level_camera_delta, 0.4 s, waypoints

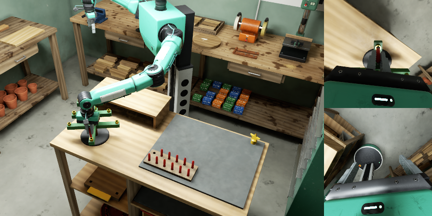R -475 951 2087, 0 100 0, -41 0 91, 110. L -356 1150 1231, -1 100 0, -100 -1 5, 11. Base. Camera 1319, 1 62 78, 100 -2 0

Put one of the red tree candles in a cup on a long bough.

R500500500500500500500 L500519501501501500489 B500500500
